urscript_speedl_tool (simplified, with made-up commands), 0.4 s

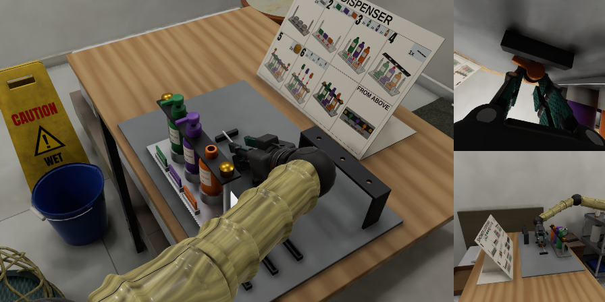R 37 610 641, -44 49 75, -86 2 -51, 28. Camera 653, 0 69 73, 100 0 0

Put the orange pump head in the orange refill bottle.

speedl(in_tool([-0.055, -0.003, -0.031, 0.18, 0.12, 0.12]), a=5)
rq_move(255)
